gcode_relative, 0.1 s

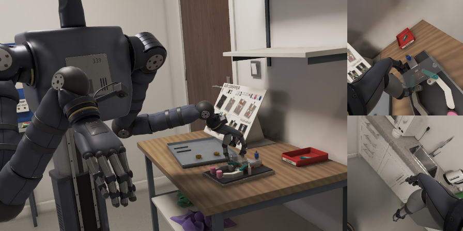R 469 -133 262, 0 0 -100, 100 0 0, 96, tips 15 -12 123, 21 106 124, 4 106 125, -13 107 122, -28 104 102. L 118 551 66, 5 -1 -100, -23 -97 0, 47, tips 15 -15 124, 24 -77 125, 6 -77 125, -10 -42 56, -22 -42 51. Base. Camera 1059 -403 524, -79 57 -20, 60 80 -9

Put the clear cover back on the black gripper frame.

T2 G91 G1 X0.0 Y0.0 Z-1.6 A0.0 B0.0 C0.0 S32.2
